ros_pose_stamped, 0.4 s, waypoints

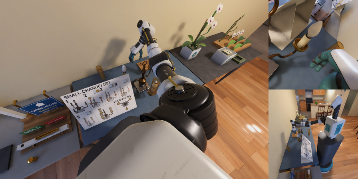R 476 -503 948, 0 0 -100, 25 97 0, 60, tips 15 9 124, 24 84 125, 6 84 125, -10 40 66, -22 39 60. Base. Head -44 57. Camera 49 -55 1473, 37 -37 -85, -70 -72 1
pose: {position: {x: 0.4762, y: -0.5026, z: 0.9482}, orientation: {x: -0.127, y: -0.992, z: 0.000, w: 0.002}}
gripper: {position: 0.0601}
thumb: {thumb_x: 0.0146, thumb_y: 0.0090, thumb_z: 0.1243}
index: {index_x: 0.0241, index_y: 0.0844, index_z: 0.1254}
middle: {middle_x: 0.0063, middle_y: 0.0840, middle_z: 0.1250}
ring: {ring_x: -0.0100, ring_y: 0.0398, ring_z: 0.0663}
little: {little_x: -0.0217, little_y: 0.0387, little_z: 0.0598}
base: {forward: 0.0000, left: 0.0000, turn_left: 0.000}
head: {pan: -0.773, tilt: 1.000}

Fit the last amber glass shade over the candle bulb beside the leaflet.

pose: {position: {x: 0.5644, y: -0.3913, z: 0.9601}, orientation: {x: -0.294, y: -0.956, z: -0.002, w: -0.002}}
gripper: {position: 0.0604}
thumb: {thumb_x: 0.0147, thumb_y: 0.0087, thumb_z: 0.1243}
index: {index_x: 0.0240, index_y: 0.0850, index_z: 0.1254}
middle: {middle_x: 0.0062, middle_y: 0.0841, middle_z: 0.1250}
little: {little_x: -0.0215, little_y: 0.0386, little_z: 0.0598}
base: {forward: -0.0002, left: -0.0002, turn_left: 0.000}
